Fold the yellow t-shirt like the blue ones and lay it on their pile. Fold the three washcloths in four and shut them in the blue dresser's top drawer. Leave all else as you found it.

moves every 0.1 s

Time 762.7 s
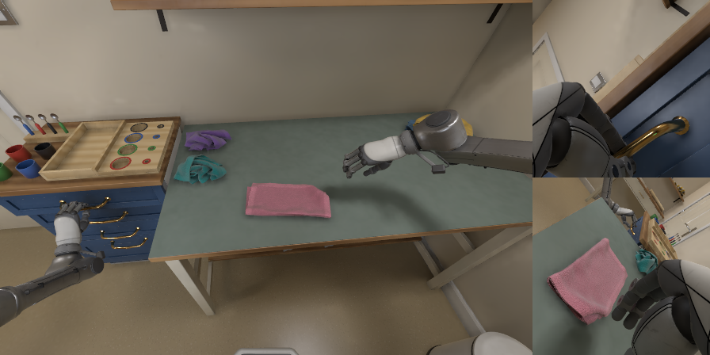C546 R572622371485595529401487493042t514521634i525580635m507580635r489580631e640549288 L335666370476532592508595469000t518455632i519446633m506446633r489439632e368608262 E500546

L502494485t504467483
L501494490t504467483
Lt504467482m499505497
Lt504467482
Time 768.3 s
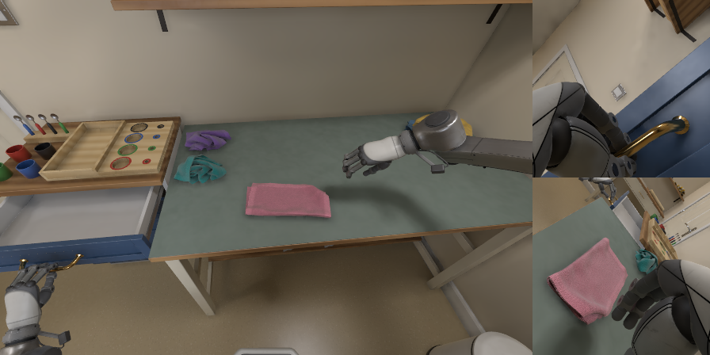C546 R572623371485595529401487493042t514521634i525580635m507580635r489580631e640550289 L341666315477533592508594468000t518455633i524446633m506447633r489439632e354594228 E500546

Lt510464480
Lt510464479
Lt510464479
L501498499t511464479
Lt511464479
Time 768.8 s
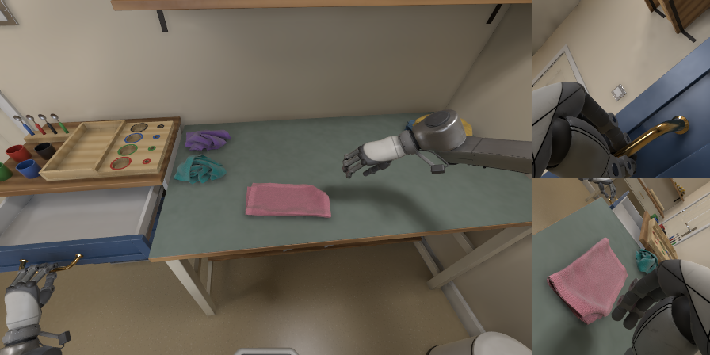C546 R572623371485595529401487493042t514521634i525580635m507580635r489580631e640550289 L341666315477533592508594468000t518455633i524446633m506447633r489439632e354594229 E500546

Lt507465480i497516492m500506497
hold
L501498499500500500500t507465480
hold
L501498499t506465481
Lt507466481i496516492
Lt505476488i497511495m500504498r500503499
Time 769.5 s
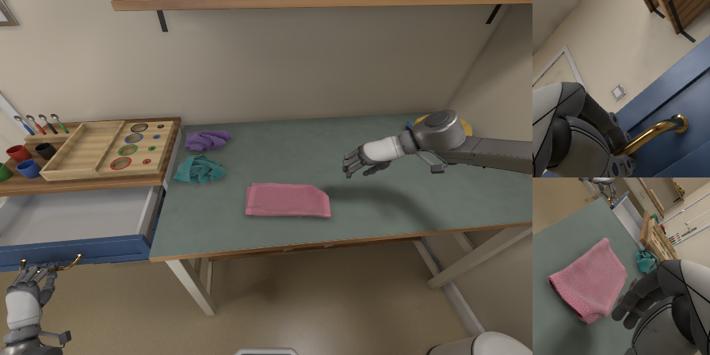C546 R572623372485595529401487493042t514521634i525580635m507580635r489580631e640550289 L341667315477533592508594468000t518454632i524445634m506448633r489439632e354594229 E500546

L501496498t501495497i500502499m500501499r500501500
L501494497t500503499i502498500m500499500r500499500
Lt500503499i501497500
L500496497500500501500m500499500r500498500
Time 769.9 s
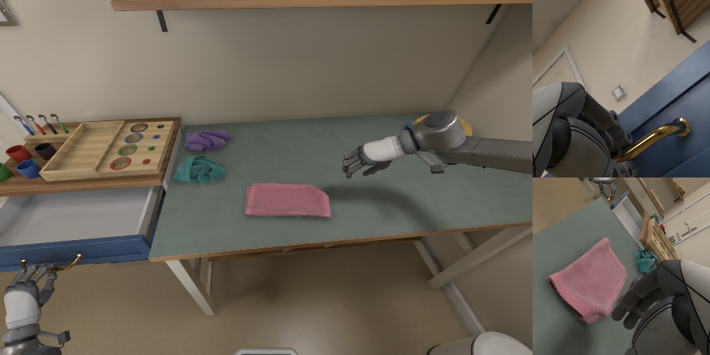C546 R572623372485595529401487493042t514521634i525580635m507580635r489580631e640550289 L340665315477533592508595468000t517460632i526443634m506447633r489438632e353593229 E500546

L500498497m500499500r500498500
L500499497500500500500t500499499i500497500m500496500r500496500
Lt499504501i500493501m500489501r500494500
Lt498509501i500489501m500483501r500492500
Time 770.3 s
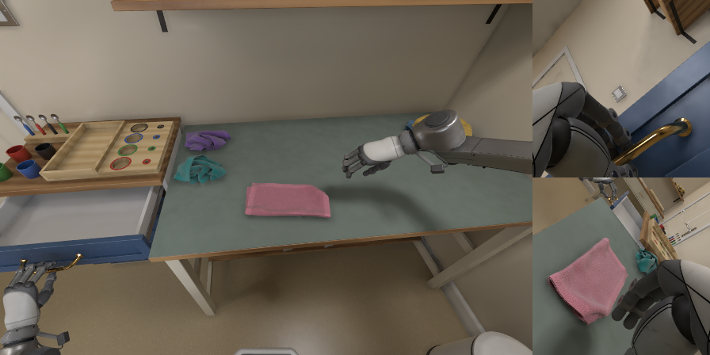C546 R572623372485595529401487493042t514521634i525580635m507580635r489580631e639550289 L340665315477532592508595469009t516463633i526438635m506439634r489433632e353593229 E500546

L501499499t498510502m500488501r500496500
Lt499505501m500495501
Lt500500501i499498501
Lt500501500i499497500m500498500r500497500
Lt500502500i499496500m500496500r500496500
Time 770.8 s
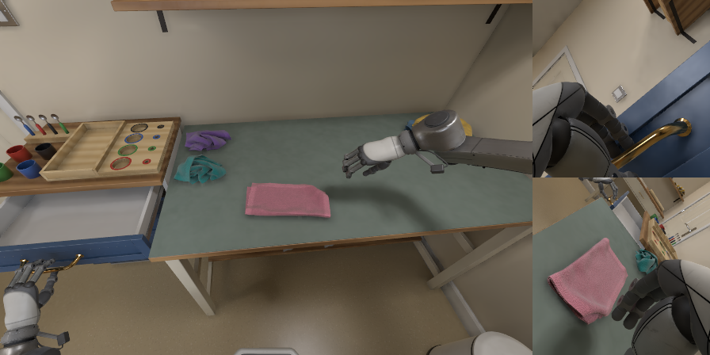C546 R572623372485595529401487493042t514521634i525580635m507580635r489580631e639550290 L340665315477533592508595468023t515470634i525430636m506430635r489429632e353593229 E500546

hold
Lt500502500i500498500
Lt500502500i500498500m500499500r500499500
Lt500503500i500498500m500498500r500498500
hold
Lt500501500
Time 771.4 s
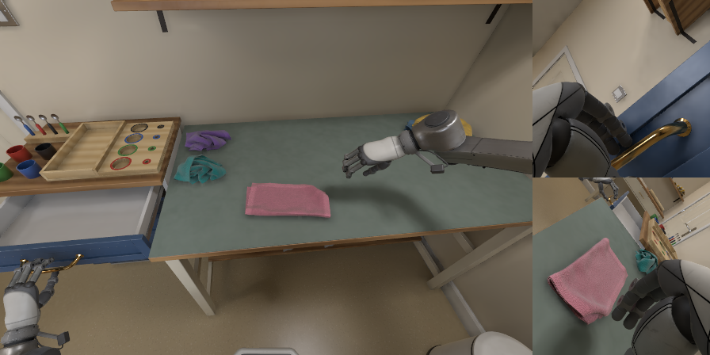C546 R572623372485595529401487493042t514521634i525580635m507580635r489580631e639550290 L340665315477533592508595468033t514474634i525425635m506424635r489424632e353593229 E500546

hold
hold
L505494480t500502500i500498500m500498500r500498500
L510487464499501500500
L514478471495505500500t499504500i500496500m500496500r500496500
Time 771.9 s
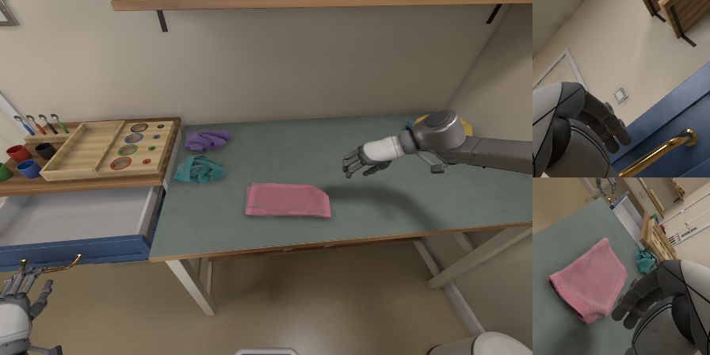C546 R572623372485595529401487493042t514521634i525580635m507580635r489580631e639550290 L343662306478534591508594466037t514476634i525423635m506423635r489422632e352589225 E500546

L518470488490509501500t500501500i500498500m500499500r500499500
L521461496487512501500t499503500i500496500m500497500r500496500
L523454498486513501500t500501500i500499500m500499500r500499499
L525450498485514500500t499504500i500497500m500496500r500496499
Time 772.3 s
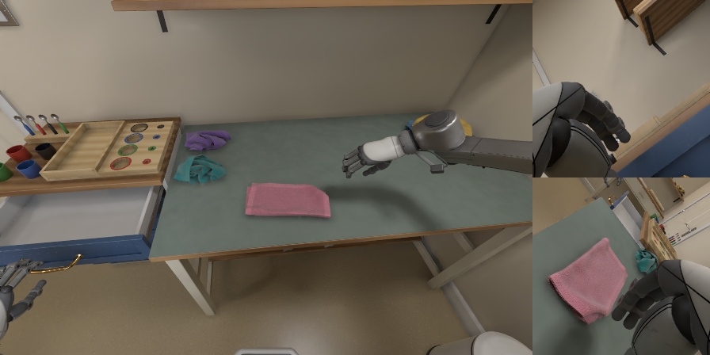C546 R572623372485595529401487493042t514521634i525580635m507580635r489580631e639550290 L352646304492551585499586448042t514478634i525420635m506420635r489419631e345564225 E500546

L526451498485514500500t500502500i500499500m500499500r500499500
L527459497487513501500t499504500i500497500m500497500r500497500
L528467498489513502500t500501500i500499500m500499500r500499500
L529473502491514503500t500502500i500498500m500498500r500498500
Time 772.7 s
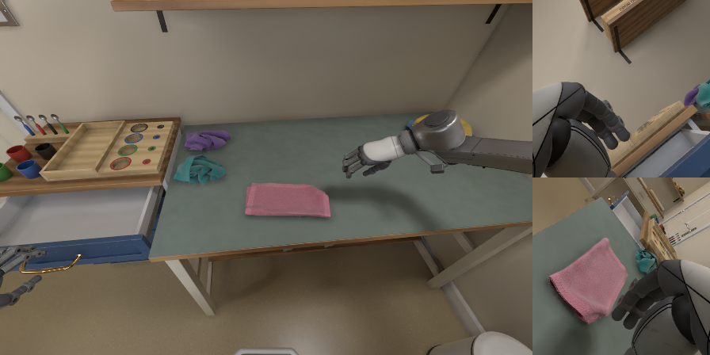C546 R572623372485595529401487493042t514521634i525580635m507580635r489580631e639550290 L364631303505567574487574434048t513481634i525417635m506417635r489416631e346535232 E500546

L531477506493514504500
L533480510494513505500t500502500i500498500m500498500r500498500
L534480515495513505500
L535481519495513505500
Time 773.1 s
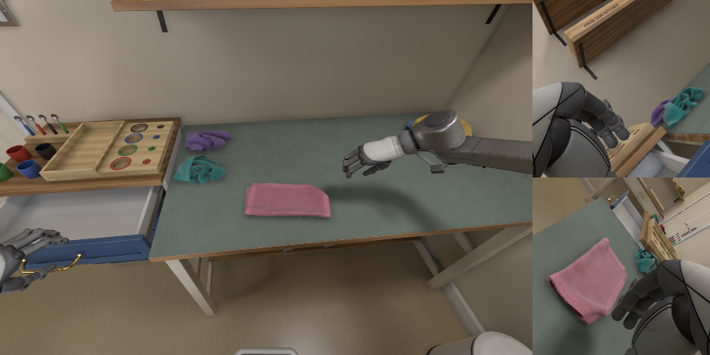C546 R572623372485595529401487493042t514521634i525580635m507580635r489580631e639550290 L378623308513574566469566432052t513483634i525415635m506415635r489415631e350521237 E500546

L537482523494513505500t500501500i500499500m500499500r500499500
L538483525494513505500t500501500i500499500r500499500
L538483527495513505500t500501500i500499500m500499500r500499500
L539484530495513505500t500501500i500499500m500499500r500499500
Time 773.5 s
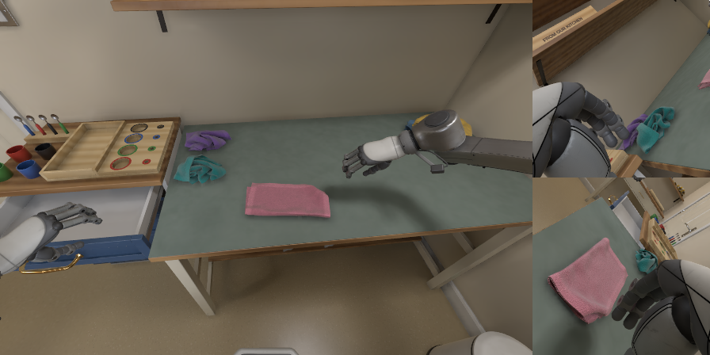C546 R572623372485595529401487493042t514521634i525580635m507580635r489580631e639550290 L395617319518580557451557434053t513484634i525415635m506414635r489414631e352514239 E500546

L540486531494512505500t500502500i500498500m500499500r500499500
L540487532494512505500m500499500r500499500
L538488529495511504500t500501500i500499500
L525491518497508502500
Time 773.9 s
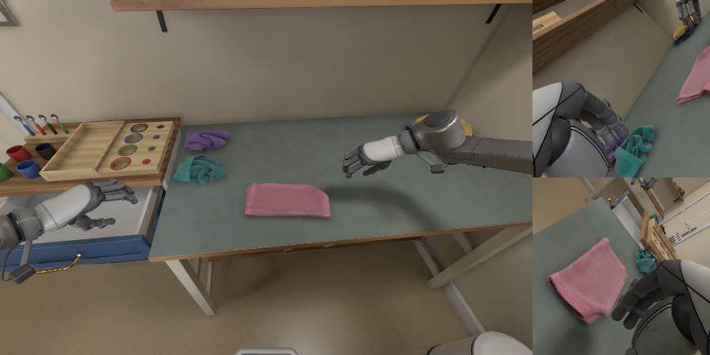C546 R572623372485595529401487493042t514521634i525580635m507580635r489580631e639550289 L411613331521586547437548439056t513485634i525413635m506413635r488413631e350520239 E500546

L510495506
hold
hold
hold
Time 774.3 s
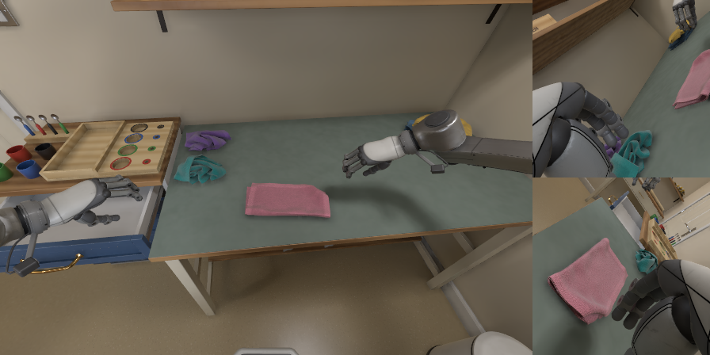C546 R572623372485595529401487493042t514521634i525580635m507580635r489580631e639550289 L412612332521586546436548440056t513485634i525413635m506413635r488413631e349522240 E500546

Le501499503
hold
Le503495506
Le504492508
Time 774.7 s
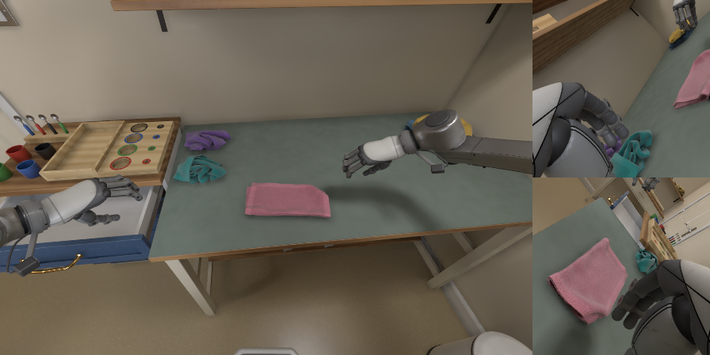C546 R572622372485595529401487493042t514521634i525580635m507580635r489580631e639550289 L412612332521586546436548440056t513485634i525413635m506413635r488413631e350520241 E500546

Le506489511
Le509484515
L507496504499502501500m500499500r500499500e516478529
L523494515497506503500e524474545
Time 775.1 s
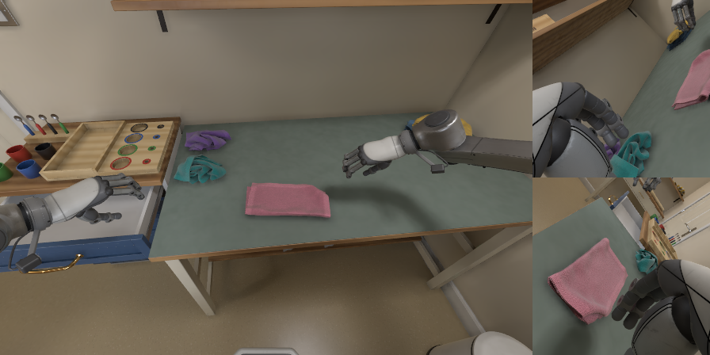C546 R572622372485595529401487493042t514521634i525580635m507580635r489580631e640550290 L414612334521587545434547441056t513485634i525413635m506413635r488412631e355513249 E500546

L536493524496510505500t500501500i500499500m500499500e531475555
L542494526495512505500r500499500e535478555
L542494524495513505500t500501500m500499500
L541496520495512505500t500501500i500499500e530491541
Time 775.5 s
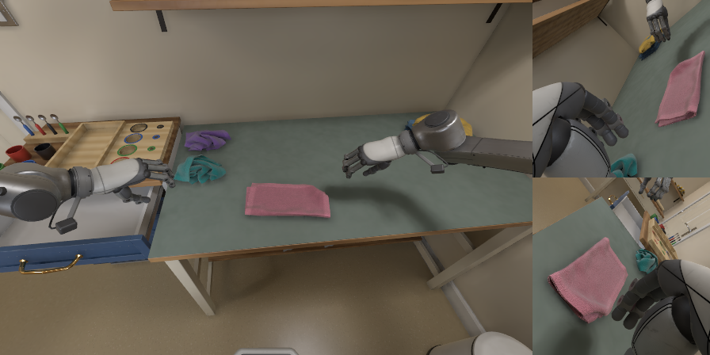C546 R572623371485595529401487493042t514521634i525580635m507580635r489580631e639550289 L432610344521592534421537451058t513486634i525412635m506412635r488411631e368503270 E500546

L541497517495511505500e525498534
L541499516496511505500e527499534
L542500515497510505500e525503532
L543503515498509505500e513517528
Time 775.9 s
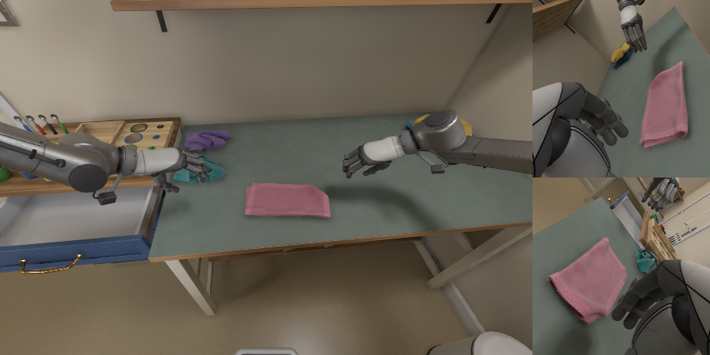C546 R572623371485595529401487493042t514521634i525580635m507580635r489580631e639549289 L450611351518595524412527461059t512487634i525412635m506411635r488411631e380502285 E500546

L534503511498507503500e501524519
L516500504499504501500e497516508
Le496507501
L499498497
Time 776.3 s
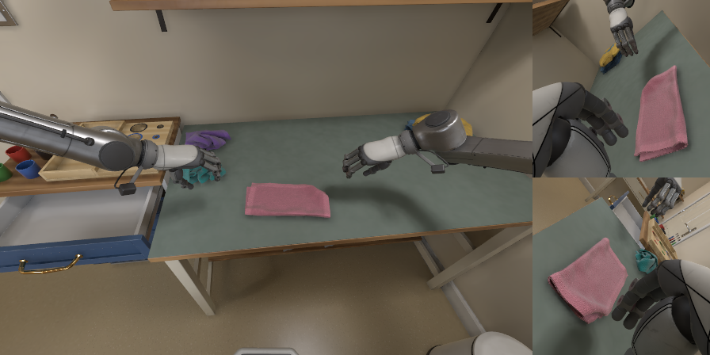C546 R572623371485595529401487493042t514521634i525580635m507580635r489580631e639549289 L457611353518596522409525466059t512487634i525411635m506411635r488411631e381508289 E500546

hold
hold
hold
hold
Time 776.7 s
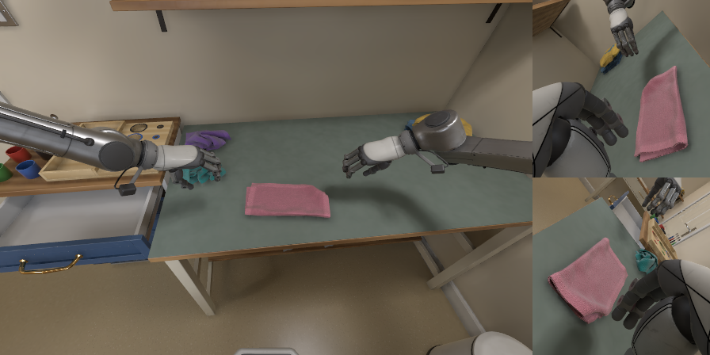C546 R572623371485595529401487493042t514521634i525580635m507580635r489580631e639550289 L456611353518596522409525466059t512487634i525411635m506411635r488411631e381508289 E500546

L498499498
hold
hold
L500500499
hold
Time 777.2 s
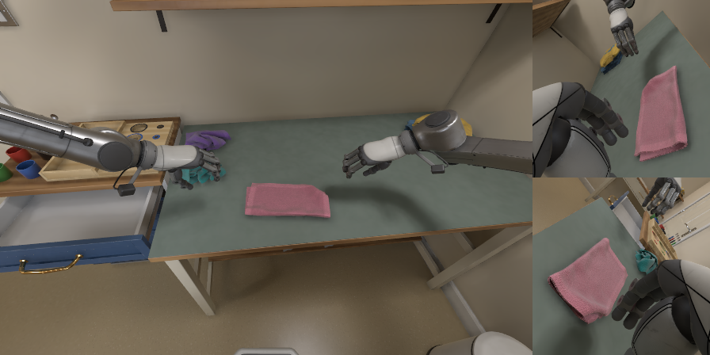C546 R572623371485595529401487493042t514521634i525580635m507580635r489580631e639550289 L456611353518596522409525466059t512487634i525411635m506411635r488411631e380508289 E500546

hold
L499499499
L496497499
L492495499500498501500
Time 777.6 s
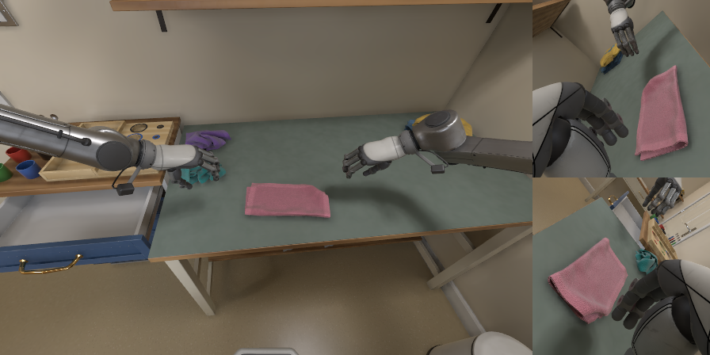C546 R572623371485595529401487493042t514521634i525580635m507580635r489580631e639549289 L455611353517596522410525465059t512487634i525411635m506411635r488411631e379508289 E500546

L487493500500497501500
L484490500500496501500
L479488500500495501500
L475485500499495501500
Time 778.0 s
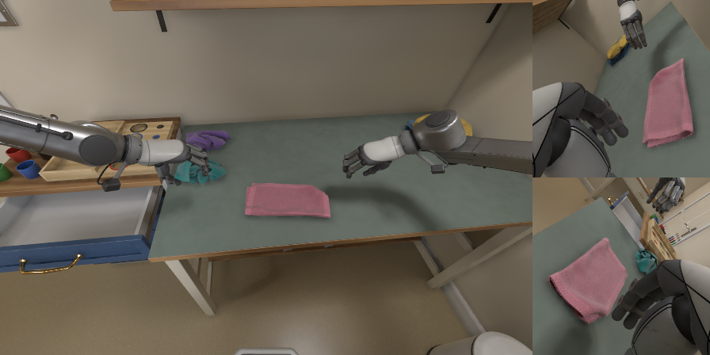C546 R572623371485595529401487493042t514521634i525580635m507580635r489580631e639550289 L447607353515596523412523460059t512487634i525411635m506411635r488411631e377505284 E500546

L472483499499494501500
L469482498499492501500
L468481496498491500500
L466481494498491500500
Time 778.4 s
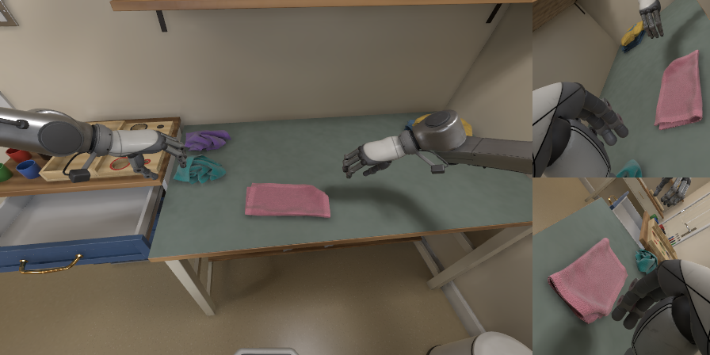C546 R572623371485595529401487493042t514521634i525580635m507580635r489580631e639550289 L434599353512597522417522449059t512487634i525411635m506411635r488411631e371502273 E500546

L465481492497490499500
L467482490497490497500
L469484487496490495500e478511465
L471486485495490494500e478515465
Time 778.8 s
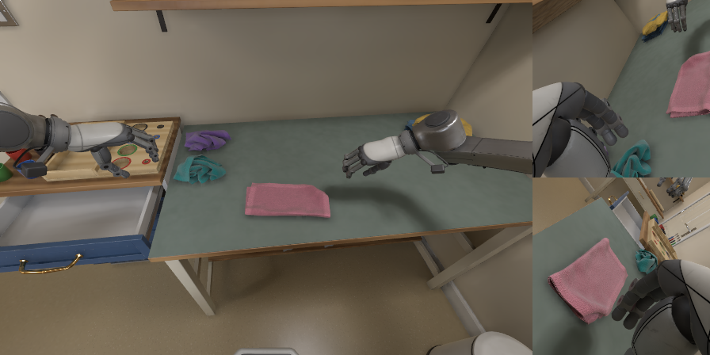C546 R572623371485595529401487493042t514521634i525580635m507580635r489580631e639550289 L422593349514597520425523438059t512487634i525411635m506411635r488411631e362504258 E500546

L475489483495490493500e479519467
L481493482495491491500
L485499483496492490500
L486509488500495490500e478543474
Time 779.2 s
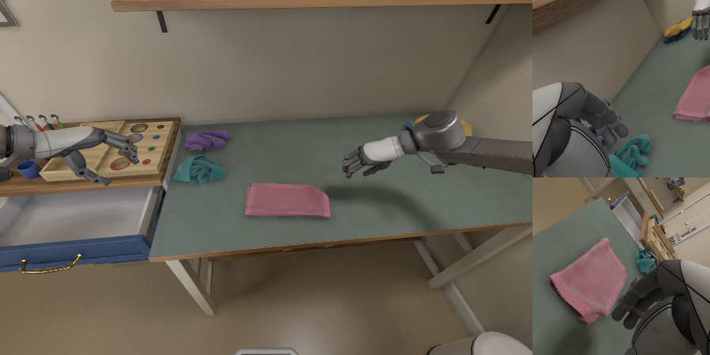C546 R572623371485595529401487493042t514521634i525580635m507580635r489580631e639550289 L413591342525595516439529426059t512487634i525411635m506411635r488411631e352516243 E500546

L486522496509498491500e480553479
L486533506518499494500e483563485
L488540512522497496500e487571489
L499540515522497495500e492572496
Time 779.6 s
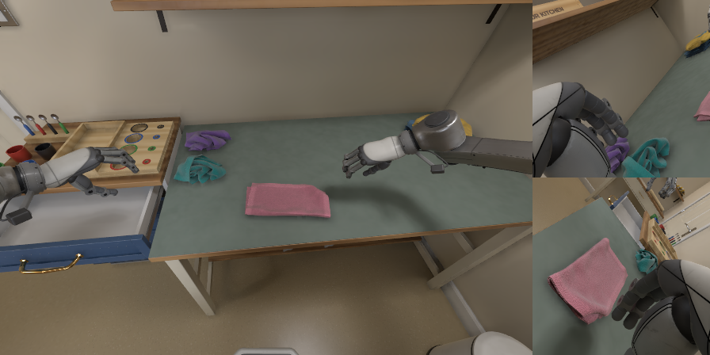C546 R572623372485595529401487493042t514521634i525580635m507580635r489580631e640550289 L408605347533585540445552435059t512487634i525411635m506411635r488411631e345543236 E500546

L514535516520498492500
L529526519515501490500e504561518
L539514523508504489500e508547533
L544504525502506489500e510536539
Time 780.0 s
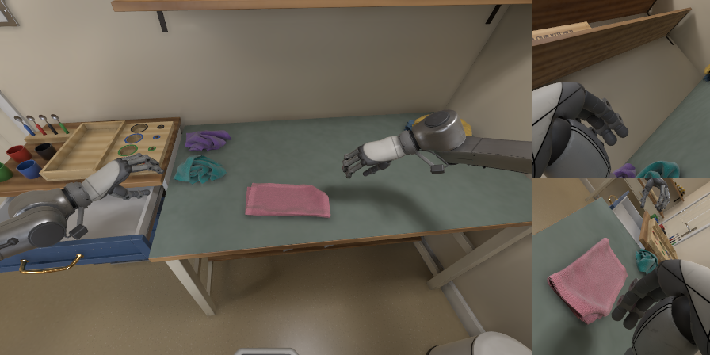C546 R572623372485595529401487493042t514521634i525580635m507580635r489580631e639550289 L422615357547571552452570447059t512487634i525411635m506411635r488411631e346568242 E500546

L546499526499507490500e512528544
L551496524498509492500e514519549
L555495520498511494500e517514553
L559493517497512495500e519509554
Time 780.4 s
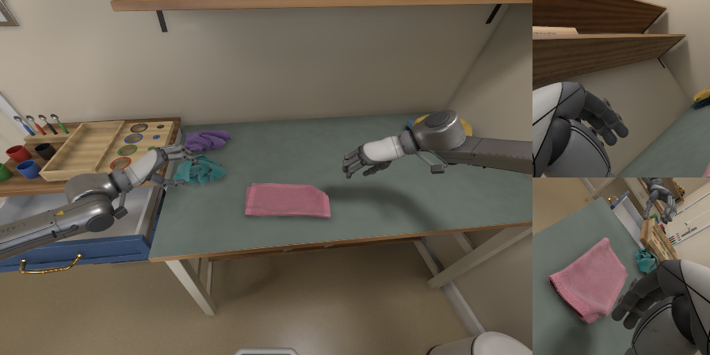C546 R572623371485595529401487493042t514521634i525580635m507580635r489580631e639549289 L445614366561567542453574451059t512487634i525411635m506411635r488411631e352578261 E500546

L562492513497513497500e522504555
L563491509497514499500e524496555
L562492505498515502500e526490555
L560493500498515504500e528484554
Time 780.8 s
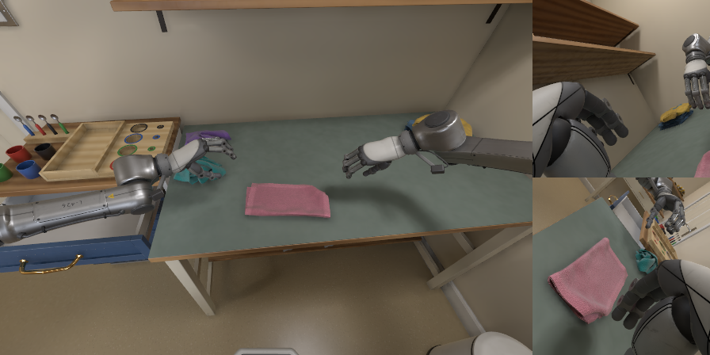C546 R572623371485595529401487493042t514521634i525580635m507580635r489580631e639549289 L472612369568569526443572460059t512487634i525411635m506411635r488411631e361578284 E500546

L557494497498514506500e529481550
L552495494498514507500e530475547
L547497491499514509500e531470544
L541499490499513511500e532468540
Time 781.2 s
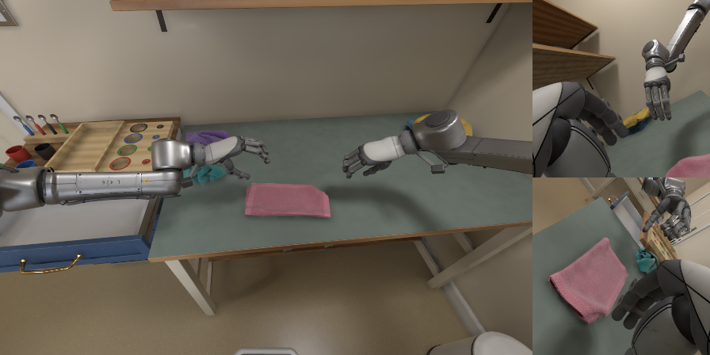C546 R572623371485595529401487493042t514521634i525580635m507580635r489580631e639549289 L494611365563577510428563472059t512487634i525411635m506411635r488411631e374569303 E500546

L535501490500512513500e533464537
L529503491501511513500e533465532
L523503492501509513500e532465528
L517504492502508514500e531462524
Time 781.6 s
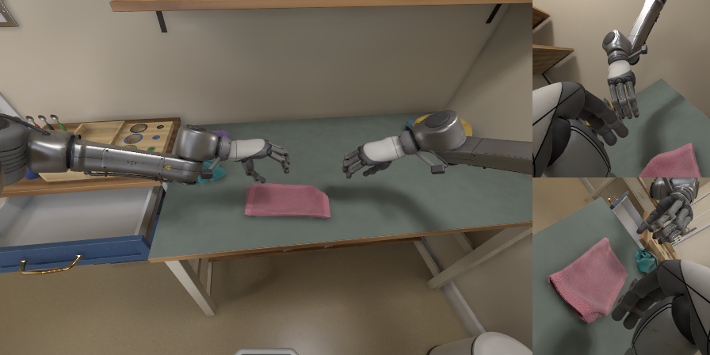C546 R572623371485595529401487493042t514521634i525580635m507580635r489580631e639549289 L506614361548587503414548484059t512487634i525411635m506411635r488411631e387554317 E500546

L511505494502507515500e529464520
L507503497503506514500e529464516
L503504499503505513500e526468512
L500502500503504513500e524470509
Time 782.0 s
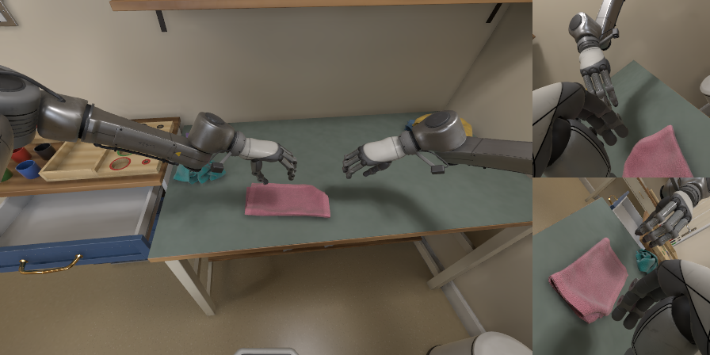C546 R572623371485595529401487493042t514521634i525580635m507580635r489580631e639549289 L508616360530595503405530494059t512487634i525411635m506411635r488411631e398540323 E500546

L497501502503503512500
L495501502503502511500
L495500503503502510500
L495499503503502508500e516484503
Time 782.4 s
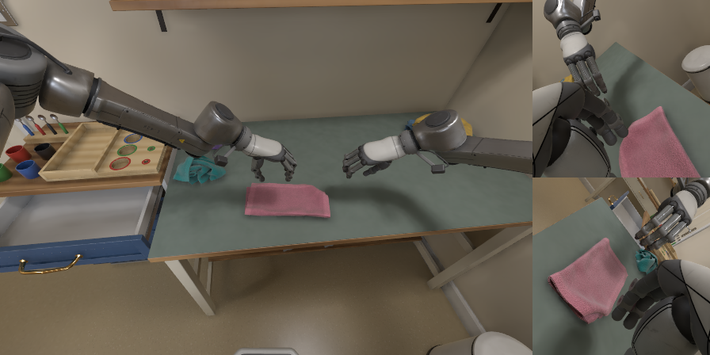C546 R572623371485595529401487493042t514521634i525580635m507580635r489580631e639549289 L506617362515599507401515498059t512487634i525411635m506411635r488411631e407528325 E500546

L495499503503501507500e512489502
L495499503502500505500
L496499502502500504500
hold
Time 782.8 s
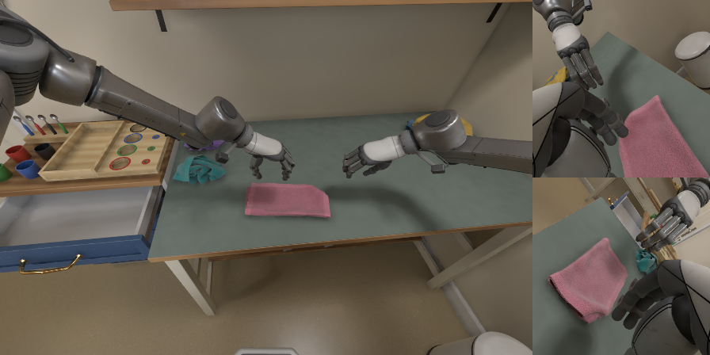C546 R572623371485595529401487493042t514521634i525580635m507580635r489580631e639549289 L504617363508599510400508499059t512487634i525411635m506411635r488411631e410523325 E500546

hold
hold
hold
L506507500499501501500
L513515501498502502500
